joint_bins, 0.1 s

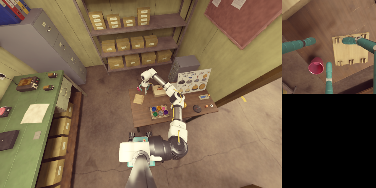R joints 73 22 -73 64 -109 92 92, 631 -70 927, -1 0 -100, -60 80 1, 68, tips 0 -40 199, 35 20 200, -35 20 200. Torso joints 433. Base. Camera 49 -9 1940, 47 -1 -88, -3 -100 0

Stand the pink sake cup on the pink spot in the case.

131 113 128 102 126 124 117 99 128 128 128 128 128 128 128 128 128 128 128 128 128
